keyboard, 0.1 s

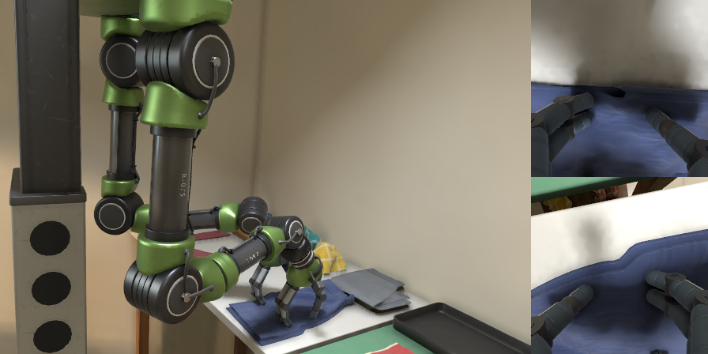R 119 556 1066, -2 100 3, -88 0 -47, 56, tips 0 -37 145, 12 36 146, -12 36 147. L 56 556 1172, 2 100 -3, 87 0 49, 56, tips 0 37 145, 12 -36 146, -12 -36 146. Base. Camera 1376, 1 20 98, 100 -6 0

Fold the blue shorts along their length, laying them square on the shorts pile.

R> f2 L> f2 w1 z2
